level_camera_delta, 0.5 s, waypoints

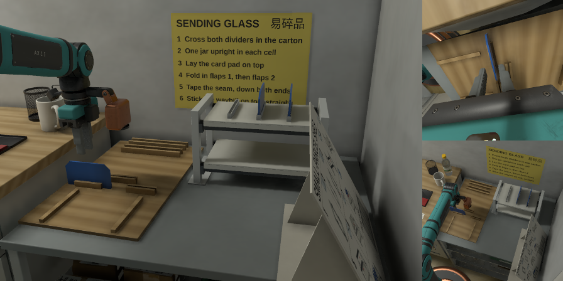R -333 386 953, 1 100 0, 25 0 97, 26. Base. Camera 509, -1 36 93, 100 2 0

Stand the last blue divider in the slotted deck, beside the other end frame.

R499556500500500501500 B500500500
